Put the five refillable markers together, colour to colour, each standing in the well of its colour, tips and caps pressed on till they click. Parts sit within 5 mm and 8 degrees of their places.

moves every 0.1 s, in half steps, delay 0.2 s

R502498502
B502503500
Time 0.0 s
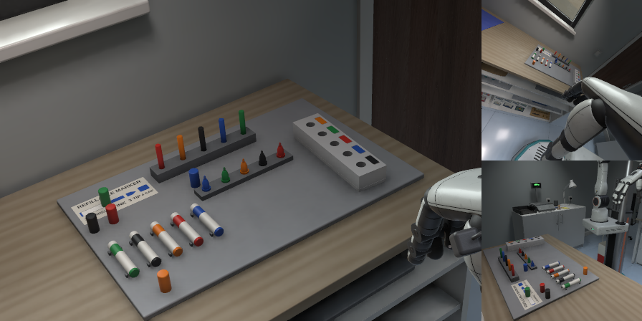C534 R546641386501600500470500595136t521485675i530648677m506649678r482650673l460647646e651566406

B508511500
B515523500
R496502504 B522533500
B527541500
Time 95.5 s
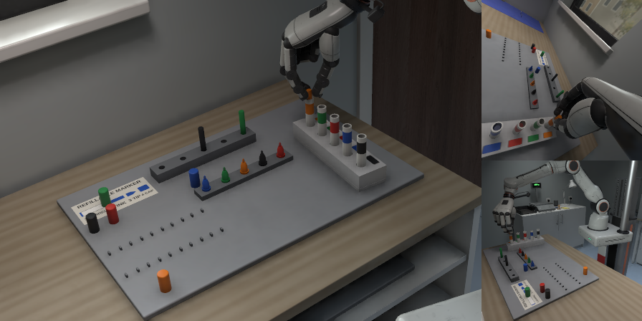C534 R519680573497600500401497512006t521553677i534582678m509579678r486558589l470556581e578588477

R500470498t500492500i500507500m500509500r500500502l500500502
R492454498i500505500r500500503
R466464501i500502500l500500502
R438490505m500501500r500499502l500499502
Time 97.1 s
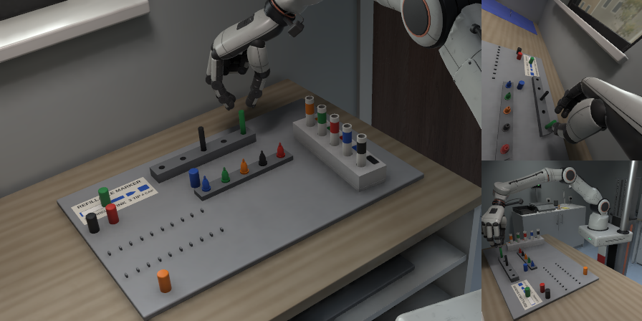C534 R483685576494600500401494512021t521545677i534587678m509588678r486557594l469555584e562601485

R504526500
R504522500t500504500i500498500m500497500
R502516498t500506500i500496500m500495500
R502510498t500506500i500496500m500495500
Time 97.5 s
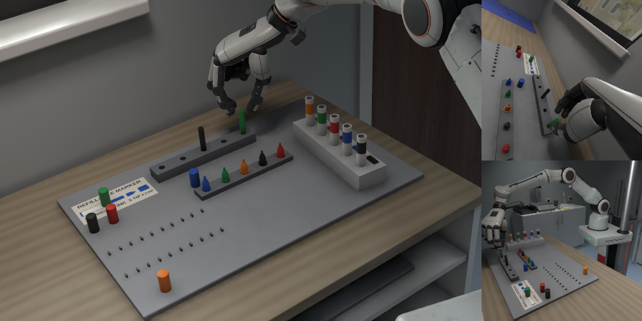C534 R483690577492600500401492513020t521546677i534587678m509587678r486557594l469555584e562602486

R502504498t500506500i500495500m500494500
R502502498t500506500i500495500m500494500
Rt500506500i500495500m500494500
Rt500503500i500495500m500494500
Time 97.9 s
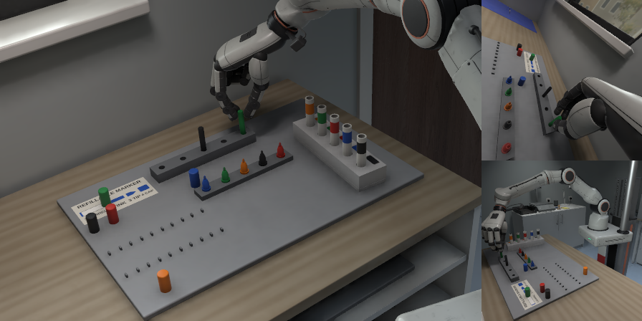C534 R483692577492600500401492513004t521554677i534580678m509579678r486557594l469555584e562603486

Rt500503499i500499500m500499499
Rr500501498l501501498
R502492500t500504498r500501497l501501497
R502464500i499499499m500499499r500501496
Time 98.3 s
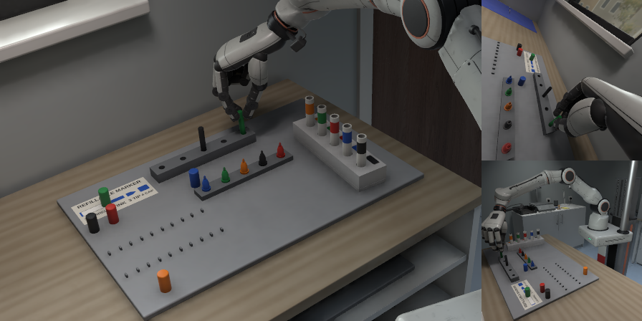C534 R483692577492600500401492513002t521555677i534580679m509578678r486557593l470555584e562603486

R506432498m500498499l500500498
R518410492500500498500
R534404487500500492500
R554412481498500486500
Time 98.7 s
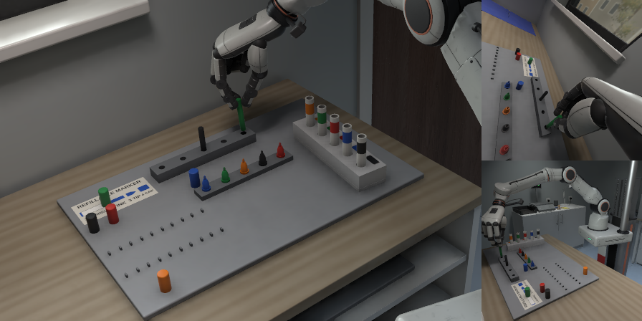C534 R485677576494600500401494513002t521556677i533580678m509578678r486558589l470556581e563599483

R572426475498500484500
R584438471498500484500
R590446469496500484500
R590458469496500484500
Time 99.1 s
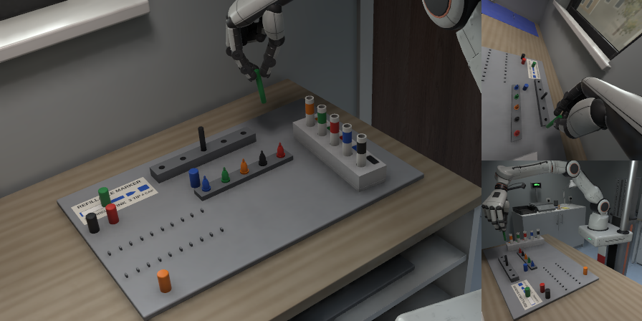C534 R498663571503600500401503513002t521556677i533580678m509578678r486558589l470556581e568590476

R584476471496500486500
R564502477498500490500
R538524485498498494500
R516524494
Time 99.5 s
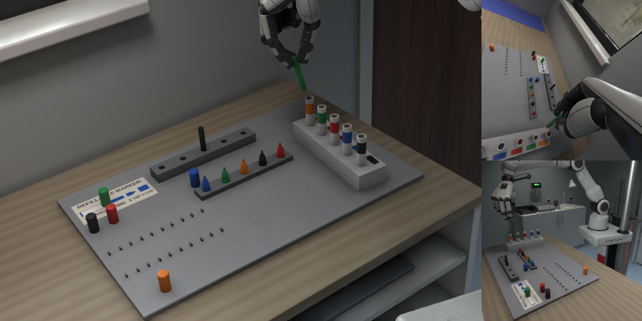C534 R515658566511599499402511514002t521555677i533580678m509578678r486558589l470556581e574582469

R508510498498500496500
hold
hold
R514506492500500506500
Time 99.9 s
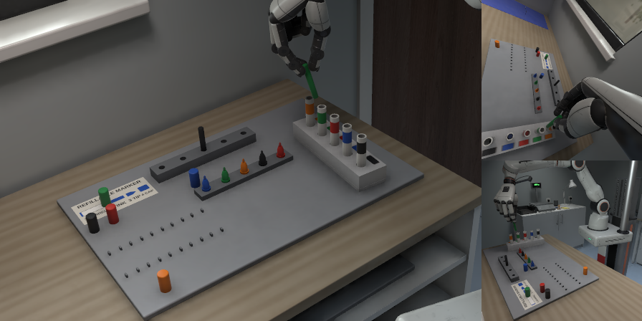C534 R517661565513599497402513513002t521555677i533580678m509578678r486558589l470556581e575583469

R526514488498500510500
R526514490498500508500
R514512496
R506512498
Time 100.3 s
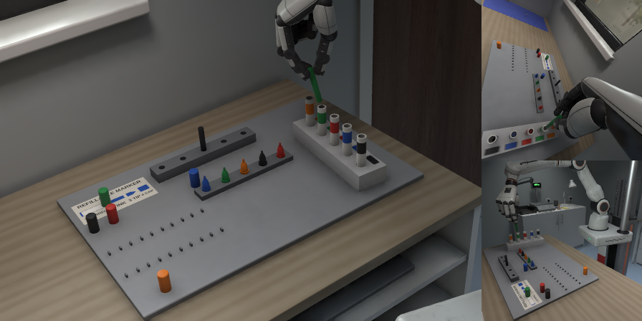C534 R521664563508600497401509513002t521555677i533580678m509578678r486558589l470556581e577581468

R502508498
R498504498
R496502498
R502502498502500504500
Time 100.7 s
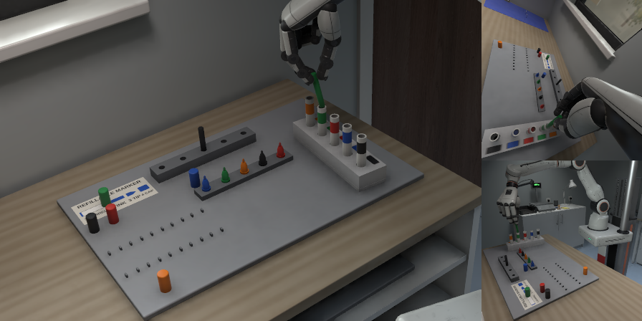C534 R521666563508600497401509513002t521555677i533580678m509578678r486558589l470556581e577581468

R510502498502500510500
R520504496502500518500
R524508496502500524500
R524512498502500524500
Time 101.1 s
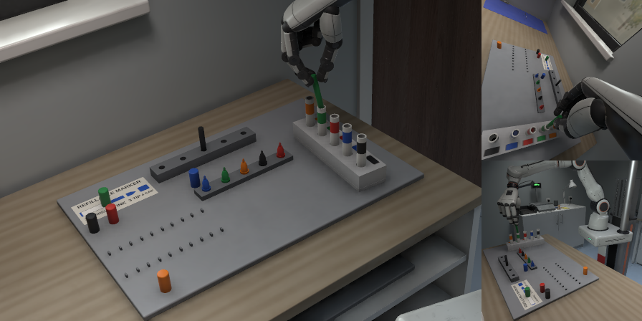C534 R522667563501600498401502513002t521556677i533580678m509578678r486558589l470556581e579580467

R520520498502500520500
R510532498
R504544498
R500546498
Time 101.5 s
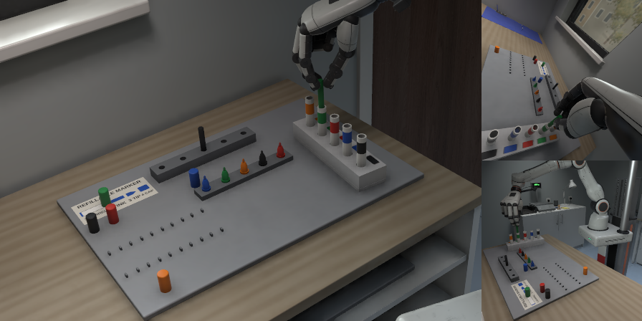C534 R525671563487599500402488513002t521555677i533580678m509578678r486558589l470556581e583579467

R502538498
R502518496
R502504496500500502500
hold
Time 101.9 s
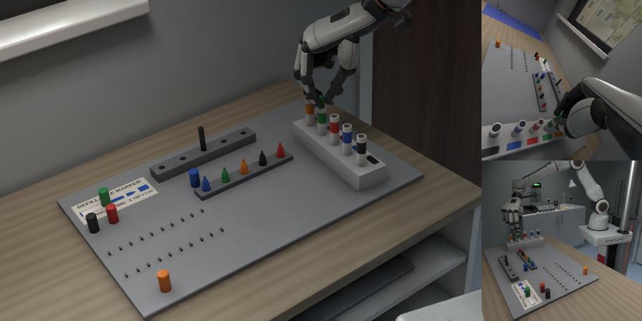C534 R525679563488599499402488513002t521555677i533580678m509578678r486558589l470556581e582581469

hold
R500500500t500502500m500499500r500500499
Rt500501500i500499500m500499500r500500499
Rt500499500i500501500m500501500r500500501
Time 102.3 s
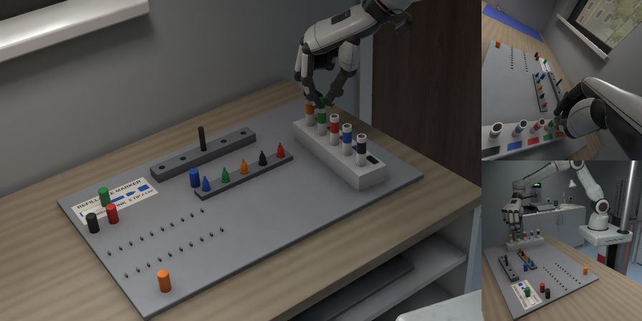C534 R525679563487599500402487513002t521555677i533580678m509578678r486558589l470556581e583581469

R502496498i500502500m500502500r500500501
R502494498t500498500i500502500m500502500
R502490498t500497500i500503500m500503500
R500470498t500494500i500505500m500506500l500500501
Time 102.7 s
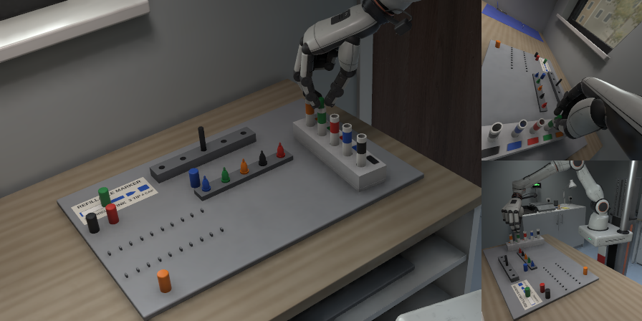C534 R525679563487599500402487513006t521554677i534582678m509580678r486558590l470556581e583581469

R492452496t500493500i500506500m500507500r500500502l500500502
R462460495t500494500i500503500r500500503l500500503
R428484497500500498500
R404504499500500496500r499499502l501500502
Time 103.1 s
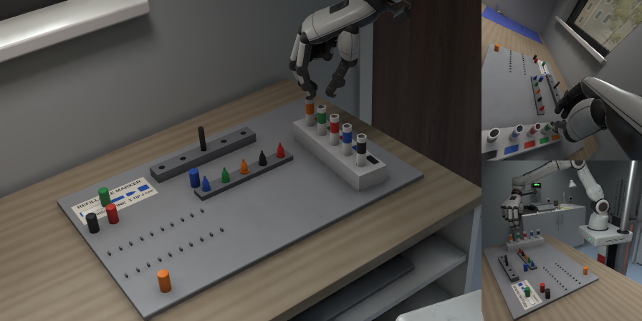C534 R519672562487599500402487513020t521546677i534588678m509587678r486558592l469556583e582580467

R392510498
R390514496502500498500
R390514498502500498500
R390514498502500498500
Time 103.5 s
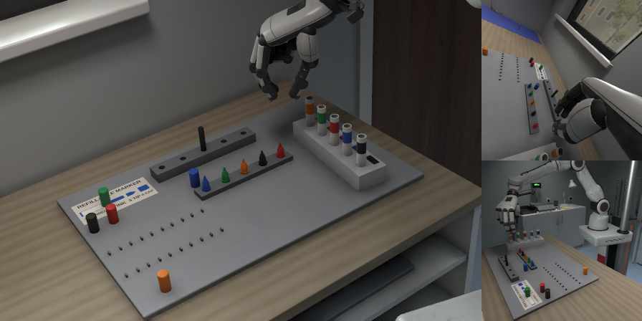C534 R496675563491600499401491513021t521545677i534587678m509587678r486557593l470556584e573584471

R390514498
R390518498502500500500
R396522498502500500500
R416530499
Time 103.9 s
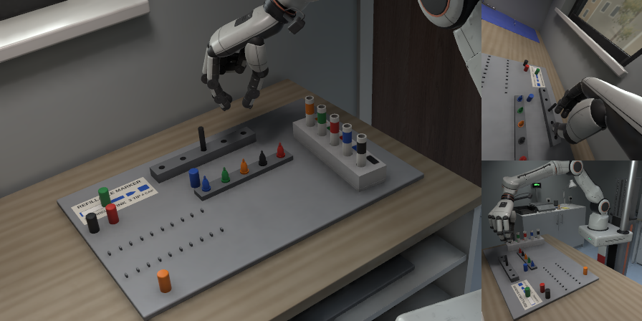C534 R473679563493600499401494512021t521545677i534587678m509587678r486557593l470556584e561592476

R440532499504500502500
R470522498
R492506498502502502500
hold
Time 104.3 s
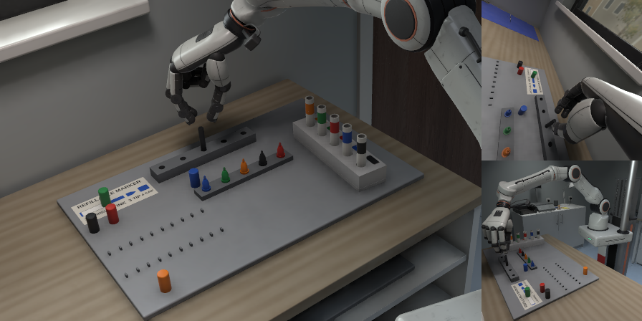C534 R461685563494600499401494512021t521545677i534587678m509587678r486557593l470556584e553600479

hold
hold
hold
R504496500
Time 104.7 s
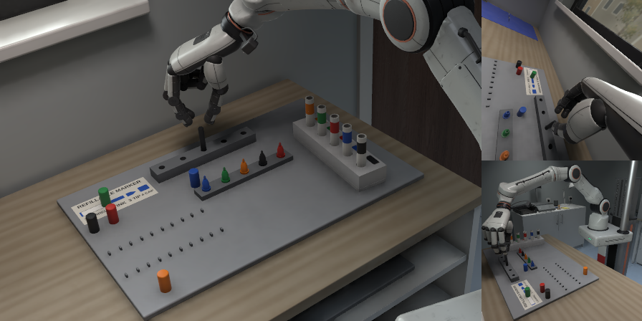C534 R461685563493600500401493513021t521545677i534587678m509587678r486557593l470556584e554599479

hold
hold
hold
R504510500
R506522500
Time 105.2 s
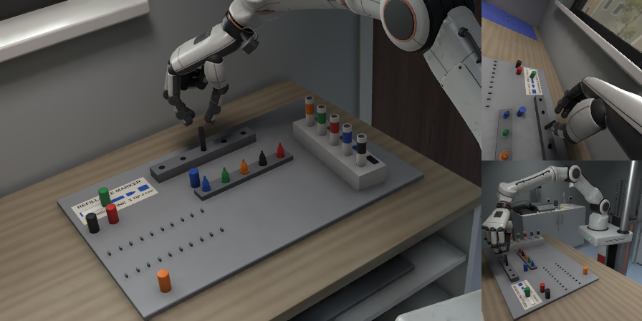C534 R462684563493600500401493513021t521545677i534587678m509587678r486557593l470556584e554599479

R506528500
R504524498t500504500i500497500m500497500
R502516498t500506500i500495500m500494500
R502510498t500506500i500495500
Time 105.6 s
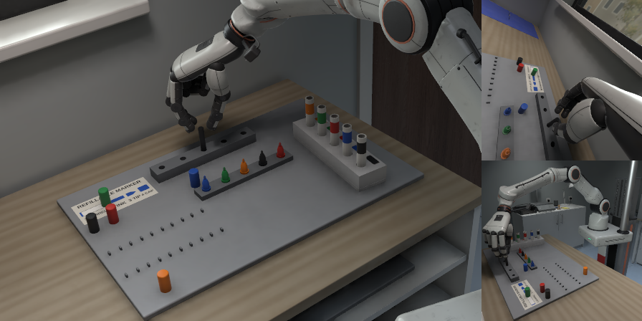C534 R462690563493600500401493513019t521546677i534587678m509587678r486557593l470556584e553600480

R502504498t500505500i500494500m500494500
R502502498t500505500i500494500m500494500
Rt500505500i500494500m500494500
Rt500501500i500494500m500495500
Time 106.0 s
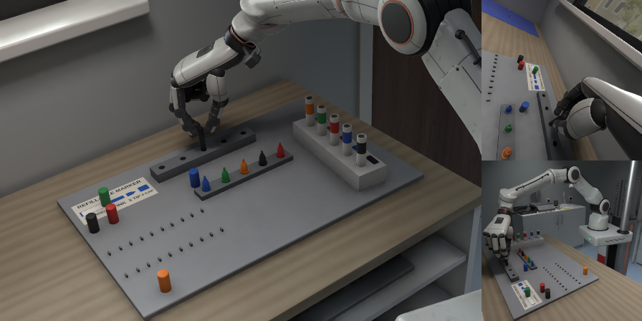C534 R462692563493600500401493513003t521554677i534579679m509578679r486557593l470556584e553601480

Rt500503499i499498499m500499499r500500499l500500499
Rr500501497l500500498
R504494498i500501499l500500497
R504466498r500501497
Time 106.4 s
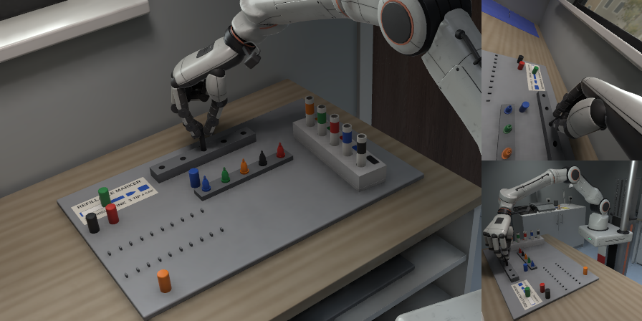C534 R462692563493600500401493513002t521554677i534577678m509577678r486557592l469556583e553601480

R506436498
R518416494500498498500
R536414485500496494500
R560430475500494492500i499498499r500500499l501501499
